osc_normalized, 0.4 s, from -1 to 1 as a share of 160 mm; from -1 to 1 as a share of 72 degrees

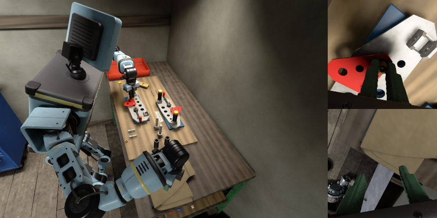R 508 -415 204, 0 0 -100, 52 86 0, 52. L 306 301 91, 0 0 -100, 76 65 0, 13. Base. Camera 401 -733 903, 11 74 -67, 99 -8 9

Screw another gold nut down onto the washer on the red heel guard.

[0.000, 0.000, 0.000, 0.000, 0.000, 0.000, 0.05, -0.002, 0.002, 0.000, 0.000, 0.000, -0.015, 0.55, 0.000, 0.000, 0.000]
